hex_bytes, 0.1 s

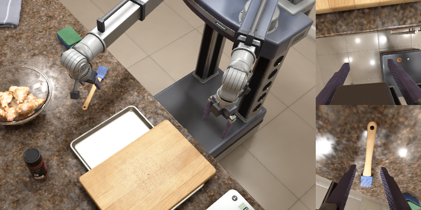R -179 1115 860, 10 93 36, -96 0 27, 50. L 255 1132 710, -8 100 -6, -62 0 78, 80. Camera 1167, 4 82 57, 100 -5 0

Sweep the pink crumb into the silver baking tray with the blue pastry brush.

81D8028468007E88006007F57FB853800800800000
